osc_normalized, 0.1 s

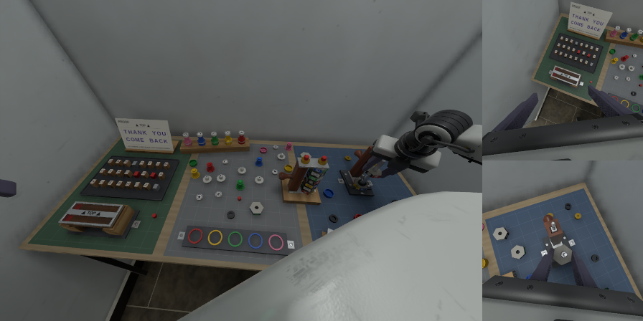R 261 -607 915, 19 -32 -93, -86 -51 0, 43. L 428 321 1138, 37 0 -93, 0 -100 0, 128. Base. Head -25 48. Camera 141 -33 1359, 61 -28 -74, -42 -91 0

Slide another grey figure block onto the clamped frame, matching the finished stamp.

[0.000, 0.000, -0.093, 0.000, 0.000, 0.000, 0.48, 0.000, 0.000, 0.000, 0.000, 0.000, 0.000, -1.00, 0.000, 0.000, 0.000, 0.000, 0.000]
